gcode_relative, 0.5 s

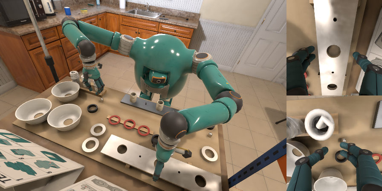R 391 -274 967, 0 0 -100, 0 100 0, 30, tips 0 -24 145, 12 22 146, -12 22 146. L 612 165 933, 0 1 -100, 100 0 0, 99, tips 0 58 146, 12 -58 147, -12 -58 147. Base. Camera 864 139 1462, -73 -20 -65, -35 93 9

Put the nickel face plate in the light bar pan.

T1 G91 G1 X0.0 Y0.0 Z0.0 A0.0 B0.0 C0.0 S30.0
T2 G91 G1 X0.0 Y0.5 Z-12.9 A0.1 B0.0 C0.4 S69.5
T2 M100 (thumb) 0.0 -29.4 -3.0
T2 M100 (index) 0.0 25.6 -1.8
T2 M100 (middle) 0.0 25.7 -1.8
